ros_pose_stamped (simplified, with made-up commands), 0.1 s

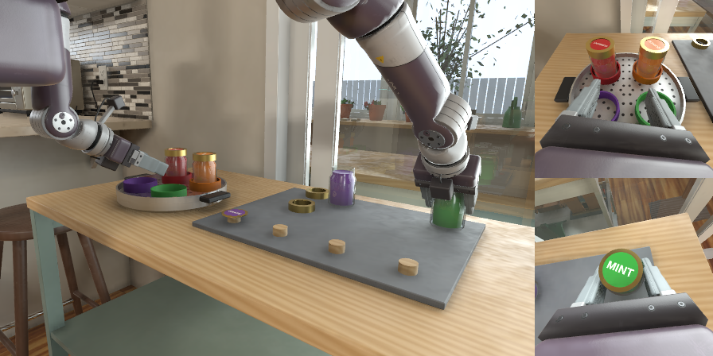R 659 -503 59, 71 -7 -70, -10 -100 0, 59. L 478 110 93, 88 -10 -47, -19 -97 -16, 76. Base. Camera -83 -546 245, 83 51 -22, 52 -85 2
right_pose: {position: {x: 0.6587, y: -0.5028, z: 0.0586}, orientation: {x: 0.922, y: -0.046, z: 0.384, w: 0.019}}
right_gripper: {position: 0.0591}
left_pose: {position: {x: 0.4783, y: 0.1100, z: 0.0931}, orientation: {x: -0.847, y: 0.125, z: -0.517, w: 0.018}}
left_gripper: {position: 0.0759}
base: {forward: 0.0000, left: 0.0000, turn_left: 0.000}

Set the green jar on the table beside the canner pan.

right_pose: {position: {x: 0.6580, y: -0.5026, z: 0.0584}, orientation: {x: 0.922, y: -0.050, z: 0.383, w: 0.019}}
right_gripper: {position: 0.0491}
left_pose: {position: {x: 0.4384, y: 0.0984, z: 0.0933}, orientation: {x: -0.837, y: 0.271, z: -0.474, w: -0.049}}
left_gripper: {position: 0.0773}
base: {forward: -0.0001, left: 0.0000, turn_left: 0.000}
